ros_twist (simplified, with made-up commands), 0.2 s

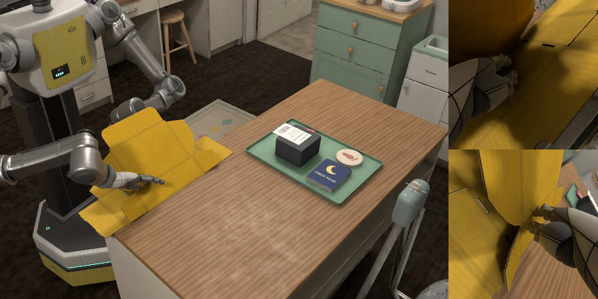R 658 -260 886, 25 -4 -97, -4 100 -6, 38, tips 30 104 102, 31 151 109, 5 166 110, -19 157 105. L 538 -83 816, 11 -7 -99, -86 49 -13, 38, tips 31 -106 99, 29 -155 105, 5 -166 110, -19 -157 105. Base. Camera 1418 -857 1822, -45 64 -62, 82 57 -1

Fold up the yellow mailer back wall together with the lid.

right_twist: {linear: {x: 0.088, y: -0.024, z: 0.035}, angular: {x: 0.58, y: -0.46, z: 0.37}}
right_gripper: {position: 0.034}
right_thumb: {thumb_x: 0.000, thumb_y: 0.000, thumb_z: 0.000}
right_index: {index_x: 0.000, index_y: 0.000, index_z: 0.000}
right_middle: {middle_x: 0.000, middle_y: 0.000, middle_z: 0.000}
right_ring: {ring_x: 0.000, ring_y: 0.000, ring_z: 0.000}
left_twist: {linear: {x: 0.000, y: 0.000, z: 0.000}, angular: {x: 0.00, y: 0.00, z: 0.00}}
left_gripper: {position: 0.055}
left_thumb: {thumb_x: 0.001, thumb_y: -0.004, thumb_z: -0.005}
left_index: {index_x: 0.000, index_y: 0.000, index_z: 0.000}
left_middle: {middle_x: 0.000, middle_y: 0.000, middle_z: 0.000}
left_ring: {ring_x: 0.000, ring_y: 0.000, ring_z: 0.000}
cmd_vel: {linear: {x: 0.000, y: 0.000}, angular: {z: 0.00}}
